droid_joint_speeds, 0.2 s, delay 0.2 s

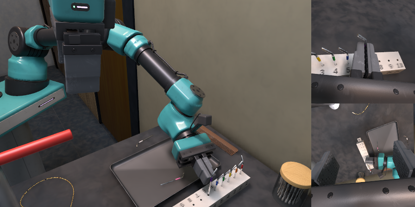R joints -16 52 33 -24 105 -40, 753 -216 400, -9 -10 -99, -79 62 0, 94. L joints -7 74 45 88 23 63, 923 -35 84, 74 -62 -26, -64 -76 0, 2. Camera 992 -433 530, -40 75 -53, 88 47 0

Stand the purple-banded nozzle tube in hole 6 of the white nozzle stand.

[0.00, 0.00, 0.00, 0.00, 0.00, 0.00, 0.00, 0.01, 0.01, 0.00, 0.02, 0.01, -0.03, 1.00]
